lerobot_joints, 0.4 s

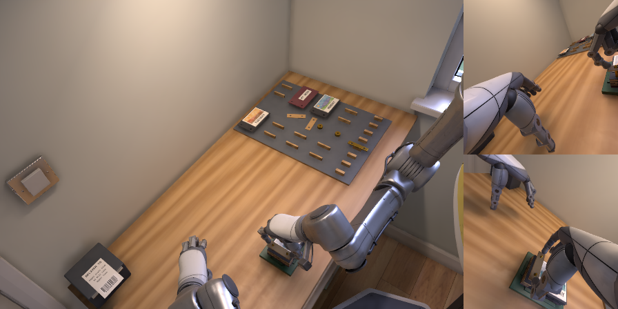R joints 10 9 -63 106 -24 -98 80, 438 -14 72, 0 0 -100, 95 -32 0, 38, tips 13 14 127, 16 87 127, 7 48 70, -10 45 62. L joints 29 37 -51 93 71 -31 -21, 610 87 67, 5 -33 -94, -53 79 -31, 104, tips 9 10 133, 25 -112 135, 6 -113 135, -11 -113 131. Torso joints 905. Base. Camera 342 416 956, 28 -60 -75, -94 -33 -9
{"right_j1.pos": 10.0, "right_j2.pos": 9.4, "right_j3.pos": -62.8, "right_j4.pos": 106.4, "right_j5.pos": -24.4, "right_j6.pos": -97.6, "right_j7.pos": 80.1, "right_grip.pos": 36, "right_thumb_x.pos": 13.2, "right_thumb_y.pos": 13.5, "right_thumb_z.pos": 126.6, "right_index_x.pos": 16.0, "right_index_y.pos": 86.7, "right_index_z.pos": 126.9, "right_middle_x.pos": 6.6, "right_middle_y.pos": 48.2, "right_middle_z.pos": 69.6, "right_ring_x.pos": -10.4, "right_ring_y.pos": 44.9, "right_ring_z.pos": 62.2, "left_j1.pos": 29.2, "left_j2.pos": 37.4, "left_j3.pos": -51.0, "left_j4.pos": 92.7, "left_j5.pos": 70.9, "left_j6.pos": -31.1, "left_j7.pos": -20.8, "left_grip.pos": 100, "left_thumb_x.pos": 8.8, "left_thumb_y.pos": 9.9, "left_thumb_z.pos": 133.1, "left_index_x.pos": 24.9, "left_index_y.pos": -112.4, "left_index_z.pos": 134.9, "left_middle_x.pos": 6.5, "left_middle_y.pos": -112.6, "left_middle_z.pos": 135.3, "left_ring_x.pos": -11.3, "left_ring_y.pos": -113.3, "left_ring_z.pos": 131.3, "t1.pos": 905.5, "forward.pos": 0.0, "left.pos": 0.0, "turn_left.pos": 0.0}

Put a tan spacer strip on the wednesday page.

{"right_j1.pos": 9.8, "right_j2.pos": 9.5, "right_j3.pos": -62.9, "right_j4.pos": 106.2, "right_j5.pos": -24.5, "right_j6.pos": -97.1, "right_j7.pos": 80.4, "right_grip.pos": 21, "right_thumb_x.pos": 14.2, "right_thumb_y.pos": 20.6, "right_thumb_z.pos": 125.7, "right_index_x.pos": 16.6, "right_index_y.pos": 79.9, "right_index_z.pos": 125.7, "right_middle_x.pos": 6.6, "right_middle_y.pos": 48.2, "right_middle_z.pos": 69.5, "right_ring_x.pos": -10.4, "right_ring_y.pos": 44.8, "right_ring_z.pos": 62.6, "left_j1.pos": 29.2, "left_j2.pos": 37.4, "left_j3.pos": -51.0, "left_j4.pos": 92.7, "left_j5.pos": 70.9, "left_j6.pos": -31.1, "left_j7.pos": -20.8, "left_grip.pos": 100, "left_thumb_x.pos": 8.8, "left_thumb_y.pos": 9.9, "left_thumb_z.pos": 133.1, "left_index_x.pos": 24.9, "left_index_y.pos": -112.4, "left_index_z.pos": 134.9, "left_middle_x.pos": 6.5, "left_middle_y.pos": -112.6, "left_middle_z.pos": 135.3, "left_ring_x.pos": -11.3, "left_ring_y.pos": -113.3, "left_ring_z.pos": 131.3, "t1.pos": 905.5, "forward.pos": 0.0, "left.pos": 0.0, "turn_left.pos": 0.0}
